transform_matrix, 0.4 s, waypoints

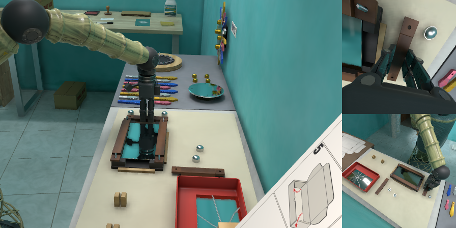R 769 185 37, 1 0 -100, 1 100 0, 27. Base. Camera 866 -1093 694, 0 89 -45, 100 2 3
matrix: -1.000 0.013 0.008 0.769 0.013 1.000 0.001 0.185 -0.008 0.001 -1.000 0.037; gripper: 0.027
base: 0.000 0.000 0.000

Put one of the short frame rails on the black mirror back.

matrix: -1.000 0.012 0.009 0.769 0.012 1.000 0.001 0.185 -0.009 0.001 -1.000 0.052; gripper: 0.023
